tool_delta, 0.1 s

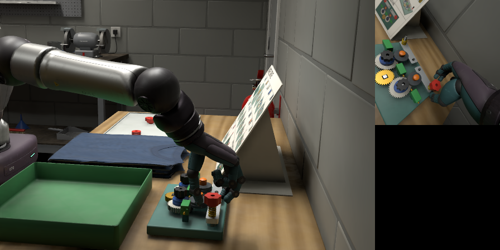R 53 329 794, 0 100 0, 93 0 36, 39, tips 14 20 124, 24 73 125, 6 74 125, -10 41 66, -21 39 60. Base. Camera 412, 0 24 97, 100 -2 0

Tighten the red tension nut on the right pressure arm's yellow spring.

R501499500500500500501t500500500i500500500m500500500r500500500l500500500
